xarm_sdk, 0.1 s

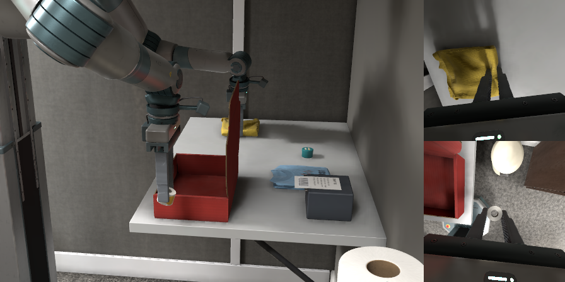R 399 -269 128, 0 0 -100, 0 -100 0, 35. L 500 511 20, 0 18 -98, 5 -98 -18, 15. Base. Camera 646 -1348 634, -12 94 -33, 99 13 0
right.set_servo_cartesian([399.4, -269.0, 127.7, 179.8, 0.0, -0.3])
right.set_gripper_position(234)
left.set_servo_cartesian([499.8, 511.4, 19.7, -169.8, -0.7, 2.6])
left.set_gripper_position(97)
base.move(0.0, 0.0, 0.0)

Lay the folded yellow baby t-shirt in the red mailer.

right.set_servo_cartesian([399.7, -268.7, 127.9, 179.7, 0.0, -0.3])
right.set_gripper_position(217)
left.set_servo_cartesian([499.1, 516.2, 16.9, -169.8, -0.5, 2.7])
left.set_gripper_position(0)
base.move(-0.2, 0.0, 0.0)
